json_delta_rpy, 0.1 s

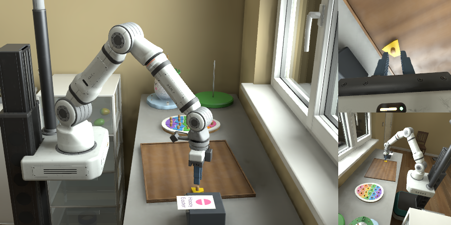R 531 -273 60, 0 1 -100, 26 96 1, 25. Camera 407 -1610 809, 2 94 -35, 100 -2 0

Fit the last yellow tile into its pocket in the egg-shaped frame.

{"arm": {"position": {"x": -0.4, "y": -0.5, "z": -0.4}}}
